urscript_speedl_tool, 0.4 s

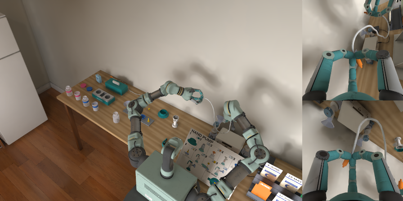R 527 1077 1037, 29 85 45, -83 -1 56, 0, tips 0 -13 131, 5 3 135, -5 2 135. L 359 1036 1183, 93 36 -6, -8 7 -99, 0, tips 0 13 132, 6 -2 134, -4 -3 134. Base. Camera 1468, 1 67 75, 100 -1 0

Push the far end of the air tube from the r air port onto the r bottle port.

speedl(in_tool([0.000, 0.000, 0.000, 0.00, 0.00, 0.00]), a=5) # right
rq_move(245) # right
set_thumb([0.000, 0.000, 0.000]) # right
set_index([0.000, 0.000, 0.000]) # right
set_middle([0.000, 0.000, 0.000]) # right
speedl(in_tool([0.000, 0.000, 0.001, 0.00, 0.00, 0.00]), a=5) # left
rq_move(245) # left
set_thumb([0.000, 0.000, 0.000]) # left
set_index([0.000, 0.000, 0.000]) # left
set_middle([0.000, 0.000, 0.000]) # left
set_base([0.004, -0.013, -0.001])
